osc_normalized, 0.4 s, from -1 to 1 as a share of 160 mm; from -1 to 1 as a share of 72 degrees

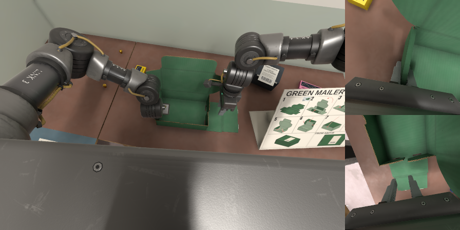R 429 -182 116, -10 1 -100, 99 -3 -10, 31. L 461 90 26, 44 -2 -90, -5 -100 0, 10. Base. Camera 109 4 742, 41 3 -91, 6 -100 0

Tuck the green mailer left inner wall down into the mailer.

[0.223, -0.178, -0.113, 0.003, -0.064, 0.126, 0.79, -0.108, 0.282, -0.003, -0.002, 0.001, 0.117, 0.84, 0.000, 0.000, 0.000]
